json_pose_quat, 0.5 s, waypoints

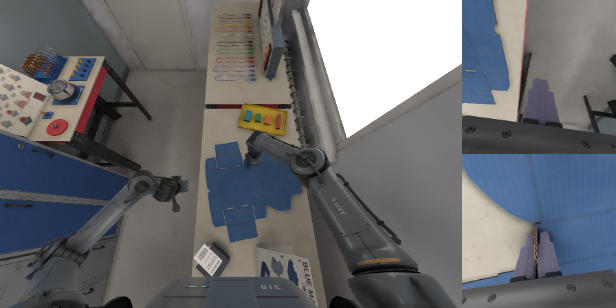R 513 -128 20, -5 -1 -100, -98 -17 5, 7. L 355 239 152, 28 0 -96, 0 100 0, 0. Base. Head 0 69. Camera 216 0 922, 36 0 -93, 0 -100 0
{"right": {"position": [0.513, -0.128, 0.020], "rotation": [0.022, 0.765, -0.643, -0.015], "gripper": 0.007}, "left": {"position": [0.355, 0.239, 0.152], "rotation": [0.141, 0.000, 0.990, -0.001], "gripper": 0.000}, "base": [0.000, 0.000, 0.000], "head": [0.000, 1.200]}

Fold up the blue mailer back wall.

{"right": {"position": [0.508, -0.147, 0.021], "rotation": [0.023, 0.766, -0.643, -0.013], "gripper": 0.000}, "left": {"position": [0.355, 0.240, 0.153], "rotation": [0.142, 0.001, 0.990, -0.001]}, "base": [0.006, 0.016, 0.000]}
